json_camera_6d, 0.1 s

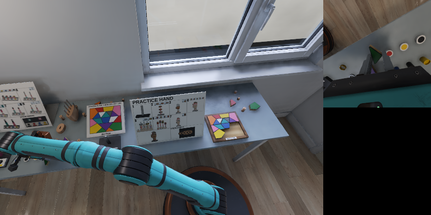R -636 280 828, -1 57 82, -99 -9 5, 29. Camera 898, 1 -58 -82
{"arm": {"position": [-0.636, 0.280, 0.828], "rotation": [-0.101, 0.813, -0.573, -0.995, -0.088, 0.049], "gripper": 0.029}}

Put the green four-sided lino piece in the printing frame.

{"arm": {"position": [-0.636, 0.278, 0.825], "rotation": [-0.101, 0.814, -0.573, -0.995, -0.088, 0.050], "gripper": 0.026}}
